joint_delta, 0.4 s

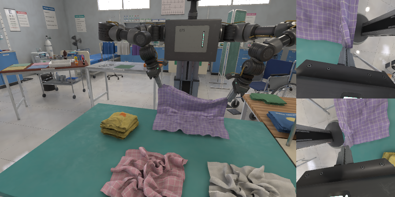R joints 93 41 -100 126 -64 10 90, 386 -171 980, -18 32 -93, 98 -4 -21, 2. L joints 95 44 -116 116 -57 12 66, 403 231 923, -23 -29 -93, -97 11 21, 1. Torso joints 785. Base. Camera 1341 -49 1277, -91 -19 -37, -20 98 0

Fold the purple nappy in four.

R500499500494499502495498 L499502501501502493504499 B500500500
